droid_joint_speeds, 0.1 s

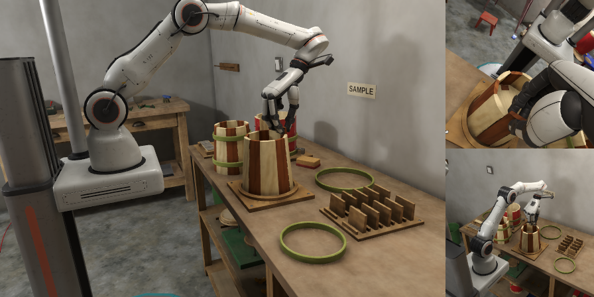R joints 1 42 67 -132 -134 49, 604 -42 224, 3 -2 -100, -100 0 -3, 4, tips 21 54 176, 34 79 178, 9 79 178, -14 60 80, -31 60 73. Torso joints 585. Base. Camera 126 -1004 494, 25 92 -30, 96 -29 -8

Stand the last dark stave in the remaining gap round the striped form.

[0.00, 0.06, 0.01, -0.08, 0.12, -0.08, 1.00, 0.000, -0.012, 0.010, -0.006, -0.012, -0.007, 0.000, 0.000, 0.000, 0.000, 0.000, 0.000, 0.000, 0.000, 0.000, 0.000, 0.000, 0.000, 0.00]
